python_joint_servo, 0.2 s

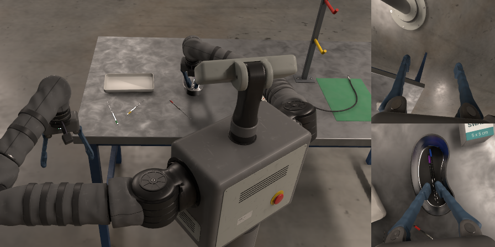R joints 71 39 -67 66 86 -104 -79, 708 -403 23, 24 -25 -94, -71 -71 0, 13. L joints 87 63 -70 120 146 -133 86, 430 300 177, 0 0 -100, 35 94 0, 124. Camera -491 585 1090, 60 -48 -64, -60 -80 4
right.servo_j([1.233, 0.673, -1.166, 1.149, 1.493, -1.817, -1.371])
right.gripper.move(0.013)
left.servo_j([1.515, 1.099, -1.228, 2.095, 2.553, -2.322, 1.505])
left.gripper.move(0.124)

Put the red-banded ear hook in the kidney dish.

right.servo_j([1.250, 0.677, -1.162, 1.159, 1.514, -1.849, -1.358])
